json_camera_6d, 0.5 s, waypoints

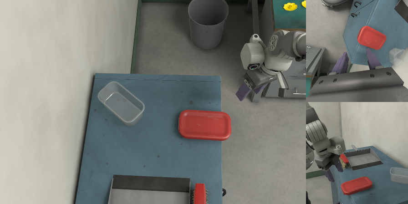R 288 -31 1176, -23 50 83, -84 33 -43, 55. Camera 1198, -7 -45 -89
{"arm": {"position": [0.288, -0.031, 1.176], "rotation": [0.494, 0.798, -0.346, -0.838, 0.330, -0.435], "gripper": 0.055}}

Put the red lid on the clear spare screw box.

{"arm": {"position": [0.307, 0.039, 1.226], "rotation": [0.129, 0.916, -0.380, -0.694, -0.190, -0.695], "gripper": 0.055}}
